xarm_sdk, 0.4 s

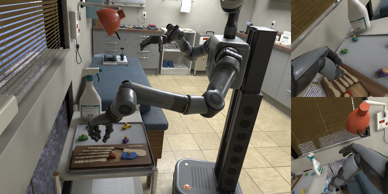R 479 -45 1131, 24 80 -54, 97 -18 17, 96, tips 17 -13 122, 29 106 124, 6 107 125, -18 107 121. L 583 593 887, 3 -2 -100, -97 24 -4, 12, tips 17 -32 123, 25 -61 124, 6 -61 124, -13 -40 67. Camera 333 1336 1414, 10 -91 -40, -99 -14 6
right.set_servo_cartesian([478.7, -44.9, 1130.5, 163.1, -55.4, 93.8])
right.set_gripper_position(850)
right.move_thumb(16.8, -12.7, 121.9)
right.move_index(29.1, 105.9, 123.5)
right.move_middle(5.6, 107.0, 124.6)
right.move_ring(-18.0, 106.8, 121.1)
left.set_servo_cartesian([582.9, 593.0, 887.0, -177.9, -0.5, -103.8])
left.set_gripper_position(109)
left.move_thumb(16.5, -32.3, 123.2)
left.move_index(24.8, -61.0, 124.2)
left.move_middle(5.6, -61.2, 124.0)
left.move_ring(-13.1, -40.4, 66.5)

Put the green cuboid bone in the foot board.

right.set_servo_cartesian([478.8, -45.1, 1130.5, 163.1, -55.4, 93.8])
left.set_servo_cartesian([658.2, 544.9, 884.4, -177.7, -0.6, -75.9])
left.move_thumb(16.7, -32.4, 123.2)
left.move_index(24.7, -60.9, 124.1)
left.move_middle(5.6, -60.9, 124.0)
left.move_ring(-13.2, -40.4, 66.2)
